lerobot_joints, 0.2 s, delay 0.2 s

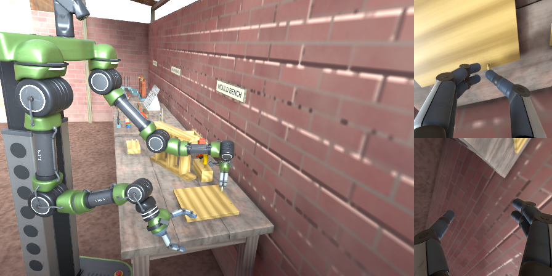R joints 3 -10 120 -11 -78 -48, 555 -219 115, 81 30 -50, 17 69 70, 104, tips 0 -61 145, 12 60 147, -12 60 147. L joints -3 39 57 -40 -96 -91, 689 259 70, 0 0 -100, 0 100 0, 8, tips 0 13 146, 12 -12 147, -12 -11 146. Torso joints 588. Base. Camera 626 -1017 745, -3 95 -31, 99 6 8
{"right_j1.pos": 3.2, "right_j2.pos": -10.4, "right_j3.pos": 120.5, "right_j4.pos": -10.9, "right_j5.pos": -77.9, "right_j6.pos": -48.2, "right_grip.pos": 82, "right_thumb_x.pos": 0.0, "right_thumb_y.pos": -61.1, "right_thumb_z.pos": 145.4, "right_index_x.pos": 11.5, "right_index_y.pos": 59.9, "right_index_z.pos": 146.9, "right_middle_x.pos": -11.5, "right_middle_y.pos": 59.7, "right_middle_z.pos": 146.6, "left_j1.pos": -2.9, "left_j2.pos": 38.6, "left_j3.pos": 56.8, "left_j4.pos": -39.9, "left_j5.pos": -96.1, "left_j6.pos": -91.1, "left_grip.pos": 6, "left_thumb_x.pos": 0.0, "left_thumb_y.pos": 13.3, "left_thumb_z.pos": 145.9, "left_index_x.pos": 11.5, "left_index_y.pos": -12.4, "left_index_z.pos": 147.0, "left_middle_x.pos": -11.5, "left_middle_y.pos": -11.0, "left_middle_z.pos": 146.2, "t1.pos": 587.5, "forward.pos": 0.0, "left.pos": 0.0, "turn_left.pos": 0.0}

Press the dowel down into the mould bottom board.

{"right_j1.pos": 3.2, "right_j2.pos": -10.4, "right_j3.pos": 120.5, "right_j4.pos": -10.9, "right_j5.pos": -77.9, "right_j6.pos": -48.2, "right_grip.pos": 83, "right_thumb_x.pos": 0.0, "right_thumb_y.pos": -60.5, "right_thumb_z.pos": 145.9, "right_index_x.pos": 11.5, "right_index_y.pos": 60.2, "right_index_z.pos": 146.9, "right_middle_x.pos": -11.5, "right_middle_y.pos": 60.0, "right_middle_z.pos": 146.5, "left_j1.pos": -2.9, "left_j2.pos": 38.5, "left_j3.pos": 55.8, "left_j4.pos": -39.9, "left_j5.pos": -94.9, "left_j6.pos": -90.2, "left_grip.pos": 6, "left_thumb_x.pos": 0.0, "left_thumb_y.pos": 13.4, "left_thumb_z.pos": 146.1, "left_index_x.pos": 11.5, "left_index_y.pos": -13.1, "left_index_z.pos": 147.2, "left_middle_x.pos": -11.5, "left_middle_y.pos": -11.7, "left_middle_z.pos": 146.2, "t1.pos": 587.5, "forward.pos": 0.0, "left.pos": 0.0, "turn_left.pos": 0.0}
